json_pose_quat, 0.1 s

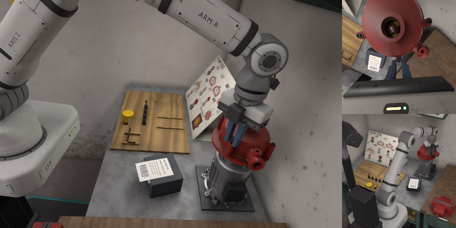R 676 -18 291, 0 0 -100, 71 -70 0, 14. Base. Camera 507 -429 637, 1 82 -58, 99 7 11
{"arm": {"position": [0.676, -0.018, 0.291], "rotation": [0.002, 0.923, 0.384, -0.001], "gripper": 0.014}, "base": [0.000, 0.000, 0.000]}

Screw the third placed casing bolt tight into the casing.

{"arm": {"position": [0.679, -0.020, 0.291], "rotation": [0.002, 0.795, 0.607, -0.001]}}
